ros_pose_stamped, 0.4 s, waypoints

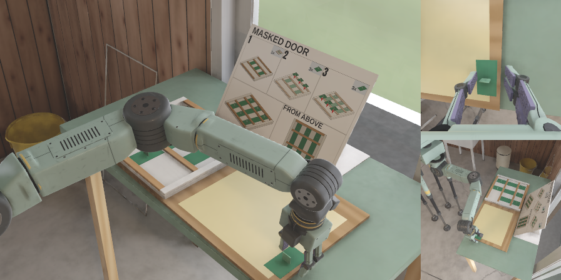R 777 -252 38, 10 23 -97, 20 -96 -20, 55. Camera 273 -821 854, 39 72 -58, 88 -48 -1
pose: {position: {x: 0.7774, y: -0.2516, z: 0.0376}, orientation: {x: -0.988, y: -0.096, z: -0.059, w: 0.108}}
gripper: {position: 0.0555}

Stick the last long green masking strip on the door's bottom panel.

pose: {position: {x: 0.7717, y: -0.2501, z: 0.0361}, orientation: {x: -0.983, y: -0.098, z: -0.137, w: 0.068}}
